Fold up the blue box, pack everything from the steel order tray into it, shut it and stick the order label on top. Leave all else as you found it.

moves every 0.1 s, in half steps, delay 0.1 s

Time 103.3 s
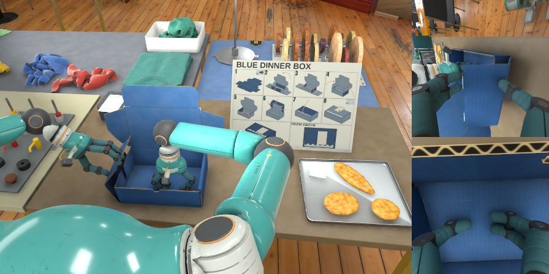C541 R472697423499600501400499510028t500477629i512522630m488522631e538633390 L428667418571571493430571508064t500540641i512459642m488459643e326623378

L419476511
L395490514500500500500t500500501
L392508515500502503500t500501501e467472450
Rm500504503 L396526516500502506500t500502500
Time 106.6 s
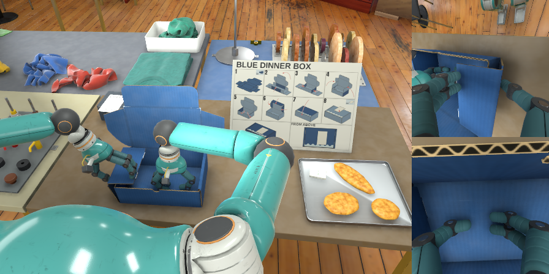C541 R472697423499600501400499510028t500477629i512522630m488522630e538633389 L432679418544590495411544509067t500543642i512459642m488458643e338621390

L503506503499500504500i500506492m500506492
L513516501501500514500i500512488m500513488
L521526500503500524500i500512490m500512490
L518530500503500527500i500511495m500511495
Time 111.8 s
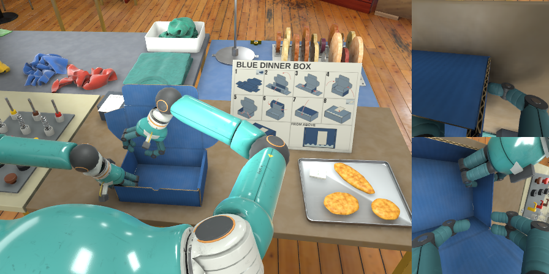C541 R443669438448585510415448506032t500475629i512524631m488524631e535632391 L431695422519592535402515516013t500519628i512489630m488489629e347625395

R411498510e424492524
R428510506e437500514
R452520503e458506506
R477524502
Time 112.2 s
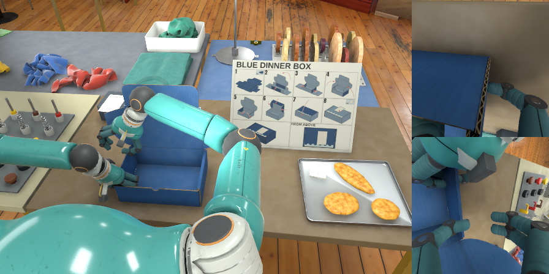C541 R426669440448585510415447505032t500475629i512524631m488524631e520631395 L431695422520592535402515516013t500519629i512489630m488489629e347626395

R494532500 L500502500
R503534500
R506532500
R506532500t500496503 Lt500495499i500505499m500505499
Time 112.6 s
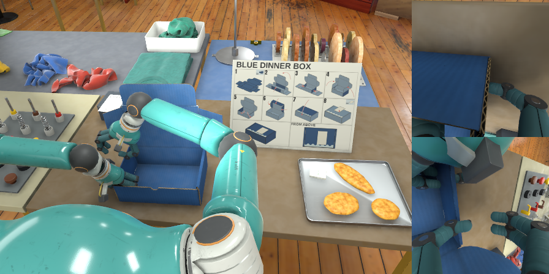C541 R425673440448584511415447505028t500479626i512524631m488524631e517633395 L431695422519592535402515516013t500519629i512489630m488490629e347625395

Rt500493505
Rt500490507
Rt500488508
Rt500486508 Lt500495498m500503498
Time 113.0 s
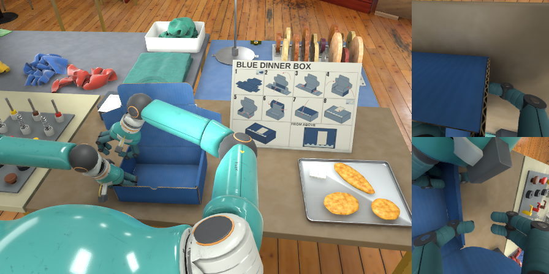C541 R425674440448585511415448505025t500482625i512524631m488524631e517633395 L431695422519592535402515516009t500518629i512492630m488492629e346625395

R503526500t500485509 L503502500500500500500t500490495i500506496m500506496
R503530500497500503500t500484509 L503500500500500503500t500485492i500510494m500510493
R506534500t500483509
R506538500t500482509 L506498500500500500500t500484492i500510495m500511494
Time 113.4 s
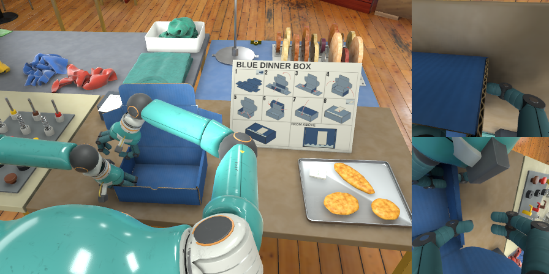C541 R425674440448585511415447505027t500481626i512524631m488524631e517633395 L430695422518592535402513516005t500516628i512494628m488494628e347625395

R506540500t500480509
Rt500479510
R503538500t500478510 Li500511493m500512492
Rt500477510
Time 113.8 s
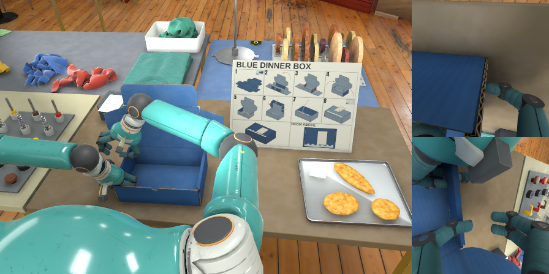C541 R425674440449585511415448505028t500480627i512524631m488524631e518633395 L430695422517592535402512515005t500515629i512493630m488493630e347625396

Rt500476509i500501500m500501500
R508522499t500473508i500504500m500504500 Lt500488494i500509494m500510493
R514498499t500473507 Lt500490495i500507495m500509494
R534478498t500476505 Lt500492497i500506496m500508495
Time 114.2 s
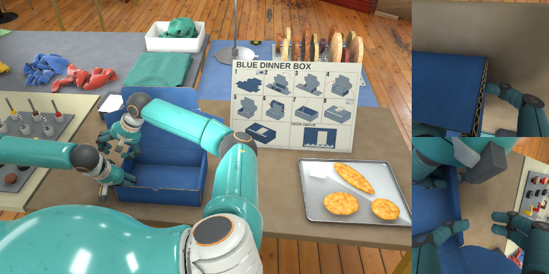C541 R426673440449585511414448505038t500471631i512526631m488526631e518633395 L430695422517592535402512515005t500515629i512493630m488493630e347625396

R556466496t500484502 Lt500493497m500507495
R575460493t500504498 Lt500494498i500505497m500507496
R589464490t500516496
R594468489t500517496e582484473 Lm500506496
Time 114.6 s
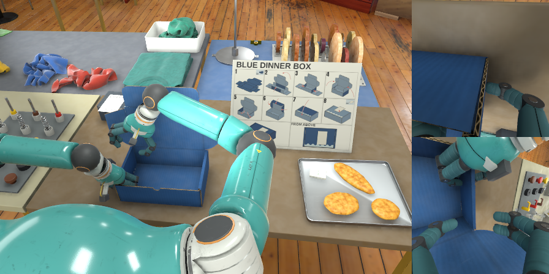C541 R439665439448585511415447505055t500456633i512528631m488528631e528631394 L431695422518592535402513516005t500515629i512493630m488493630e348625396

R596472491e579480470 Lt500494498
R596474491498500493500 L500502500
R597476489496500483500 Lt500495498i500504497
R596476488494500479500
